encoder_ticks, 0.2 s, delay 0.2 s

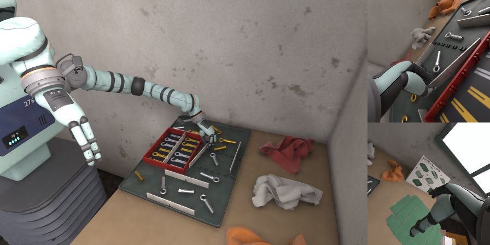R joints 140 57 -97 115 -119 109 -107, 437 -97 1183, 0 0 -100, 89 -45 0, 81, tips 13 -10 103, 18 89 104, 3 90 105. L joints 32 60 -25 85 79 -61 19, 561 384 832, 0 0 -100, -97 26 0, 0, tips 13 -33 104, 20 -45 105, 5 -45 105. Torso joints 243. Camera 734 -326 1439, -30 77 -56, 94 34 -4
3637,2698,950,3358,699,3283,831,81,13,-10,103,18,89,104,3,90,105,2415,2732,1762,3016,2944,1356,2265,0,13,-33,104,20,-45,105,5,-45,105,243

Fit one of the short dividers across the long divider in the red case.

3636,2698,950,3358,699,3283,831,81,13,-10,103,18,89,104,3,90,105,2436,2772,1771,3053,3010,1305,2271,0,14,-37,102,19,-43,104,5,-42,104,243
